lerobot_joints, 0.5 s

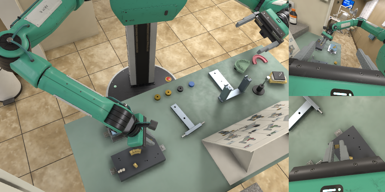R joints 93 35 -112 93 -72 42 -32, 637 -80 67, 9 50 -86, 98 -19 0, 15. L joints -8 56 27 128 -48 59 -36, 430 294 331, 33 -94 -7, -92 -34 20, 110. Torso joints 667. Base. Camera 954 -160 899, -52 9 -85, 17 99 0
{"right_j1.pos": 92.9, "right_j2.pos": 35.2, "right_j3.pos": -112.0, "right_j4.pos": 92.8, "right_j5.pos": -71.6, "right_j6.pos": 41.9, "right_j7.pos": -32.2, "right_grip.pos": 13, "left_j1.pos": -7.7, "left_j2.pos": 56.4, "left_j3.pos": 27.3, "left_j4.pos": 128.0, "left_j5.pos": -47.7, "left_j6.pos": 59.1, "left_j7.pos": -36.2, "left_grip.pos": 100, "t1.pos": 666.8, "forward.pos": 0.0, "left.pos": 0.0, "turn_left.pos": 0.0}

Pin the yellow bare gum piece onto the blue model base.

{"right_j1.pos": 105.9, "right_j2.pos": 40.8, "right_j3.pos": -123.2, "right_j4.pos": 110.1, "right_j5.pos": -90.7, "right_j6.pos": 34.2, "right_j7.pos": 8.8, "right_grip.pos": 0, "left_j1.pos": -7.6, "left_j2.pos": 56.5, "left_j3.pos": 27.3, "left_j4.pos": 128.0, "left_j5.pos": -47.7, "left_j6.pos": 59.0, "left_j7.pos": -36.1, "left_grip.pos": 100, "t1.pos": 666.0, "forward.pos": 0.0, "left.pos": -0.1, "turn_left.pos": 0.0}
